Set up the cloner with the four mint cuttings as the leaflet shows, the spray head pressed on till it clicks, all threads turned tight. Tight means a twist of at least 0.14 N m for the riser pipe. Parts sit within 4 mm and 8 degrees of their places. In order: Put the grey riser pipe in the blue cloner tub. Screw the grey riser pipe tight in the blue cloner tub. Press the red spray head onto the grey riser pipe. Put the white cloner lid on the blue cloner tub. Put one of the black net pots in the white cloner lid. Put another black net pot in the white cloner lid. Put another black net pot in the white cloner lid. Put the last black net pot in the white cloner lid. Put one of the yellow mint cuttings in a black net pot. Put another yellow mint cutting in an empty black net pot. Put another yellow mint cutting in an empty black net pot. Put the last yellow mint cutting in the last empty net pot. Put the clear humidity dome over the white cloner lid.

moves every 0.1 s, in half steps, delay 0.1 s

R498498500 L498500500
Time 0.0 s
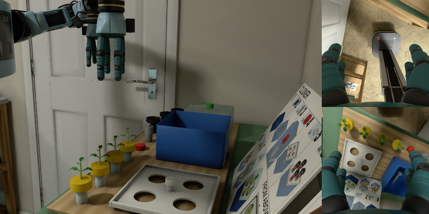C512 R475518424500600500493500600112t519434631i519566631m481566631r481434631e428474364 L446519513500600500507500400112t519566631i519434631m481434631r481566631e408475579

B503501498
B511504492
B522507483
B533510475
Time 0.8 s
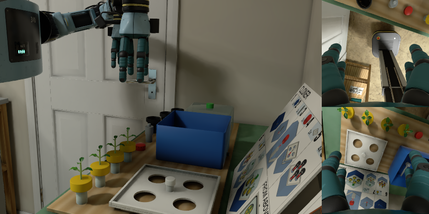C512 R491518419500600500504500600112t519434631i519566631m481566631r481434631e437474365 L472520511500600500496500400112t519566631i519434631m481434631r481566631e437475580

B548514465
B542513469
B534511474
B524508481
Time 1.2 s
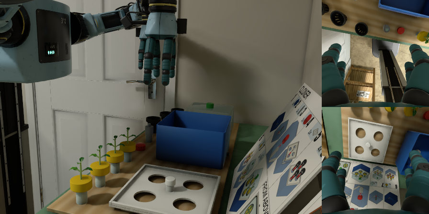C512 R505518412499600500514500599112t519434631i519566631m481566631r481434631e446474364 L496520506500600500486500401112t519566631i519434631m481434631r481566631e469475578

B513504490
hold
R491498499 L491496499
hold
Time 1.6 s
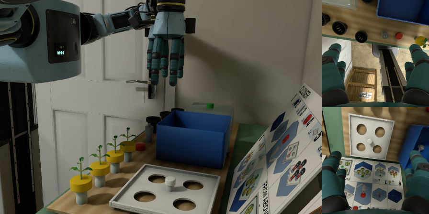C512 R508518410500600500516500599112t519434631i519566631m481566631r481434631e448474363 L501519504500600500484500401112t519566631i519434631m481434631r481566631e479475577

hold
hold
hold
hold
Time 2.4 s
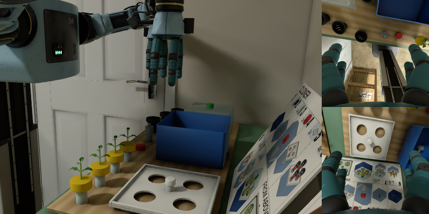C512 R508518410500600500516500599109t519437631i519563631m481563631r481437631e449474363 L501520504500600500484500401110t519563631i519437631m481437631r481563631e479475576

R503528497t500511500i500489500m500489500r500511500 L493524492500498500500t500489500i500511500m500511500r500489500
R504538494499498498500t500511500i500489500m500489500r500511500 L488534489499494498500t500489500i500511500m500511500r500489500
R504548492499494498500t500511500i500489500m500489500r500511500 L485542488499490498500t500489500i500511500m500511500r500489500
R507560489499492498500t500511500i500489500m500489500r500511500 L482552485500484500500t500489500i500511500m500511500r500489500
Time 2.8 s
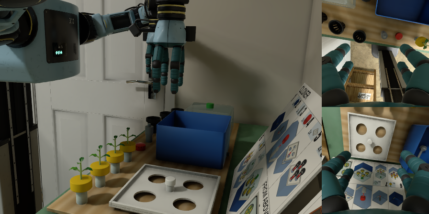C512 R509522410500600500516500599084t519450631i519551632m481551632r481449632e449476363 L500523503500600500485500401085t519550631i519449631m481449631r481551631e480476576

R507570489500488500500t500511500i500490500m500490500r500510500 L481560483500478500500t500489500i500511500m500511500r500489500
R511576488500486500500t500511500i500489500m500489500r500511500 L479564482500472500500t500489500i500511500m500511500r500489500
R511580488500486500500t500506500i500489500m500489500r500511500 L478568480500470500500t500495500i500510500m500510500r500490500
R511580488500484500500t500505500i500496500m500496500r500504500 L478568478498468501500t500495500i500505500m500505500r500495500
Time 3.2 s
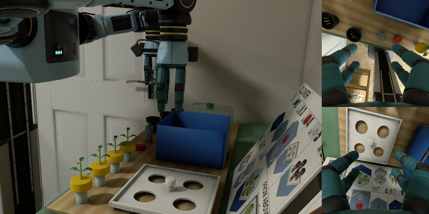C512 R511534408500600500509500600055t519466631i519537632m481537632r481463632e449480362 L497534500500600501498501400056t519535631i519463632m481463632r481537631e482479575

R509580489499484498500t500504499i500495499m500495499r500505499 L478570480498468501500t500499500i500501500m500501500r500499500
R509580489501484497500t500505499i500494499m500494499r500506499 L476570481497468499500t500492498i500509498m500509498r500491498e514516480
R509580489501484497500t500512497i500482496m500482496r500518496 L478568480499468498500t500499500i500501500m500501500r500499500e516518480
R509576489500486500500t500504499i500494499m500494499r500506499 L479566482499470498500t500493499i500511498m500511498r500489498
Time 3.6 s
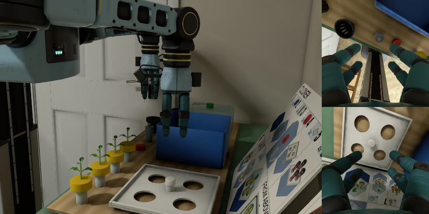C512 R513548406500600500501500600043t519471631i519530631m481530631r481470631e450485362 L494545496500600500516500401044t519530631i519469631m481469631r481531631e484483572

R507572491500488500500t500497501i500502501m500502501r500498501 L481562483500474500500t500502500i500498500m500498500r500502500
R507566491499490498500e511520507 L483558487500480500500t500502500i500498500m500498500r500502500
R506560494499492498500 L485552488498484501500
R504552494 L487546492
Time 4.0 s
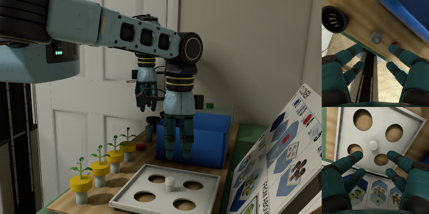C512 R514559404500600500494500600041t519471631i519528631m481528631r481472631e451489363 L491555493500600501529501404044t519530631i519470631m481470631r481530631e487486569

R503544497i500501500m500501500r500499500 L489540493497494499500
R501536497 L492534496499496498500
R499528498 L494526496
R499520498 L497520497
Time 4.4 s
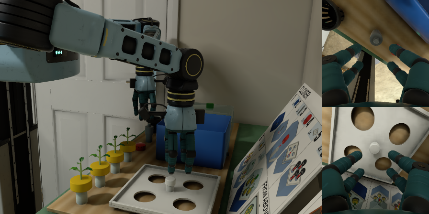C512 R515567403500600500492500600043t519470631i519529631m481529631r481471631e453492364 L490562492500600500533500406046t519531631i519469631m481469631r481531631e488489567

R498512501 L497512499
R498506501 L498506501500500500500
hold
R498500501
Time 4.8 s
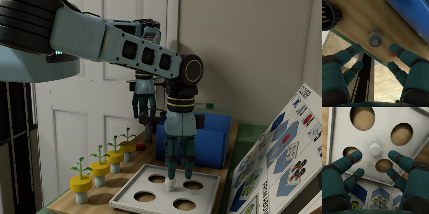C512 R515569403500600500492500600043t519470631i519529631m481529631r481471631e453493364 L490564492500600500534500406046t519531631i519469631m481469631r481531631e489490566

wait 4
R496498501 L496498501
hold
hold
L496500501
hold
hold
L499516503t500495500i500505500m500505500r500495500
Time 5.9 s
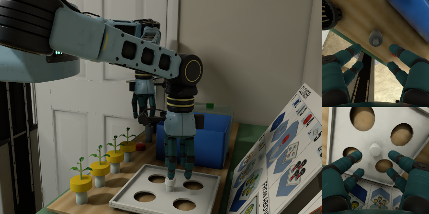C512 R515569403500600500492500600043t519470631i519529631m481529631r481471631e453493364 L490564492500600500534500406046t519531631i519469631m481469631r481531631e489491566

L501532502
L501546502
R499498503 L503550501t500495500i500505500m500505500r500495500
L501542502i500505500m500505500r500495500
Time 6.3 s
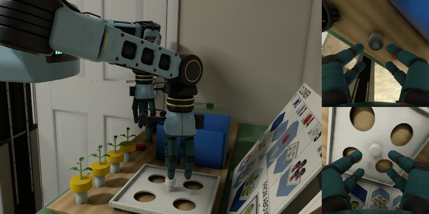C512 R515569403500600500492500600043t519470631i519529631m481529631r481471631e453493364 L490569492500600500534500406037t519526631i519473631m481473631r481527631e489492566

L499530503t500495500
L498518501t500496500i500505500m500504500r500496500
Lt500496500i500504500m500504500r500496500
L498502501t500496500i500504500m500504500r500496500
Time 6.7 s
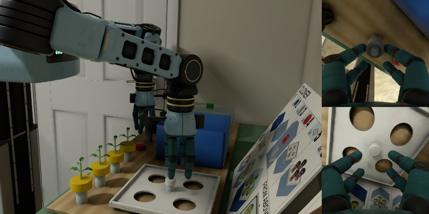C512 R515569403500600500492500600043t519470631i519529631m481529631r481471631e453493364 L490574492500600500533500406027t519521631i519478631m481478631r481522631e489495565

Lt500501500i500499500m500504500r500496500
Lm500504500r500496500
Lm500504500r500496500
Lm500504500r500496500
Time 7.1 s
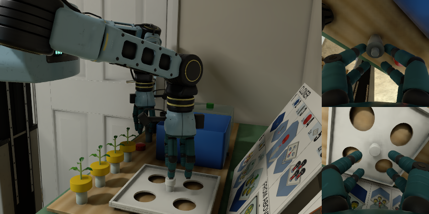C512 R515569403500600500492500600043t519470631i519529631m481529631r481471631e453493364 L490574492500600500534500406027t519521631i519478631m481482631r481518631e489495565

Lm500504500r500496500
Lm500504500r500496500
Lm500504500r500496500
Lt500496499i500506498m500504498r500496498
Lt500490497i500515496m500512495r500488495
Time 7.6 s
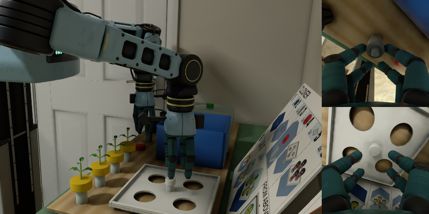C512 R515569403500600500492500600043t519470631i519529631m481529631r481471631e453493364 L490574492500600500534500406028t519522631i519478631m481488631r481512631e489495565

Lt500498500i500504500m500504500r500496500
Lt500502501i500498501m500501502r500499502
Lm500500502r500500502
L498498501m500503501r500498501
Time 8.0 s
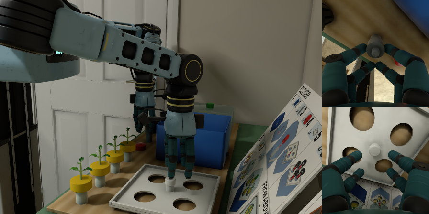C512 R515569403500600500492500600043t519470631i519529631m481529631r481471631e453493364 L490574492500600500534500406027t519521631i519479631m481492630r481508630e489495565

L498490501t500498500i500502500m500501500r500499500
L498476501t500492498i500512497m500509496r500491496
L500444500500498500500t500486495i500521493m500517491r500483491
Re503498501 L504412499500492500500t500484494i500524490m500521488r500479488e496456508
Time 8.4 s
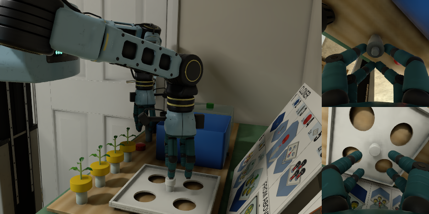C512 R515569403500600500492500600043t519470631i519529631m481529631r481471631e453493364 L490572492500600500534500406024t519520631i519480631m481494631r481506631e489495565

L516382492500470500500e498444501
L530370483500446500500i500524490e501440496
R497498499500498500500 L545382476501418502500
L555406470501396502500
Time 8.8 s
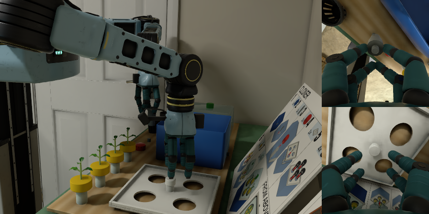C512 R515569403500600500492500600043t519470631i519529631m481529631r481471631e453492364 L494554491501600500550500414022t519519631i519481631m481495630r481505630e488487566

L561432468501382502500
L565452467500376500500
L567468466500374500500
L568478464499372498500e515484452
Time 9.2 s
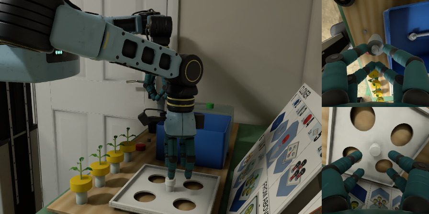C512 R515569403500600500491500600043t519470631i519529631m481529631r481471631e453492364 L502544486500600500588501453022t519519631i519481631m481495630r481505630e490482561

L568488464499372498500e515484451
L568494464499372498500
L569502466499372498500
L569508466499372498500
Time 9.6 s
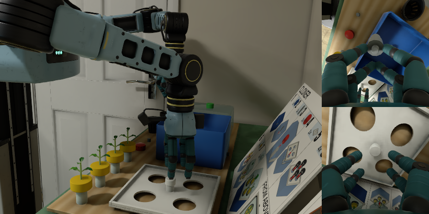C512 R515569403500600500491500600043t519470631i519529631m481529631r481471631e453492364 L515541480499600500595501530022t519519631i519481631m481495630r481505630e493480554

L569516468499372498500
L569524466499374498500
L570542465499378498500
L569562466499388498500
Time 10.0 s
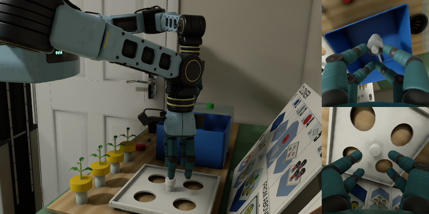C512 R515569403500600500491500600043t519470631i519529631m481529631r481471631e453492364 L527544474499600500553500585022t519519631i519481631m481495630r481505630e495481545

L558582472499414498500
L542592481499442498500
L522582490
R497498503 L509562497499486496500
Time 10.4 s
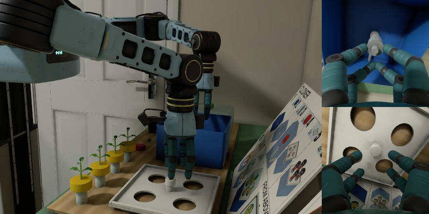C512 R515569403500600500491500600043t519470631i519529631m481529631r481471631e453492364 L535555470499600500511500599022t519519631i519481631m481495630r481505630e497487535

L501536502
hold
hold
hold
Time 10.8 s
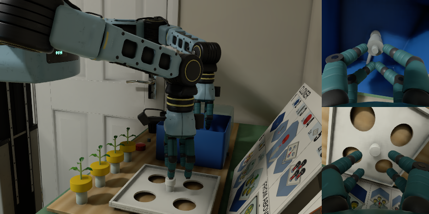C512 R515569403500600500491500600043t519470631i519529631m481529631r481471631e453492364 L537563469500600500505500600022t519519631i519481631m481495630r481505630e497491533

hold
L503506501
L505512502
L505516502
L503516501
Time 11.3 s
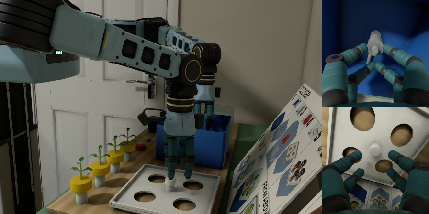C512 R515569403500600500491500600043t519470631i519529631m481529631r481471631e453492364 L537563469500600500505500600022t519519631i519481631m481495630r481505630e497491533

L501516502500500500500
L500516500500508500500
L500516494500546500500
L497516484500592500500
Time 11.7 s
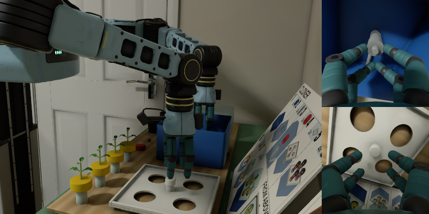C512 R515569403500600500491500600043t519470631i519529631m481529631r481471631e453492364 L538565469500600500506500600022t519519630i519481631m481495630r481505630e497492532

L490516478500628500500
L486516477499646498500
L480516479499652498500
L474516481499654498500
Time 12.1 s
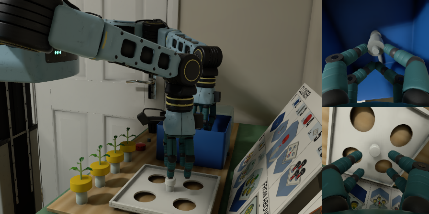C512 R515569403500600500491500600043t519470631i519529631m481529631r481471631e453492364 L537565466499600500559500581022t519519630i519482631m481495630r481505630e497494529

L470516487499654498500
L468516492499654498500
L468514498498654501500
L467514503498654501500e501500521
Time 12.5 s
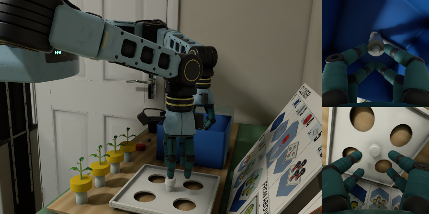C512 R515569403500600500491500600043t519470631i519529631m481529631r481471631e453492364 L533566464500600501600500509022t519520630i519482630m481495630r481505630e497494529

L467514509499654503500e500500525
L469514515499654503500e500500530
L473514520499654503500
L479514524499654503500
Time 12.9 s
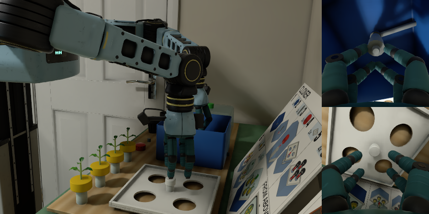C512 R515569403500600500491500600043t519470631i519529631m481529631r481471631e453492364 L529566466501600501573500432022t519520630i519482630m481495630r481505630e497493532

L485514529499654504500
L490514531501654504500
L496514531501654504500
L502514531501656504500
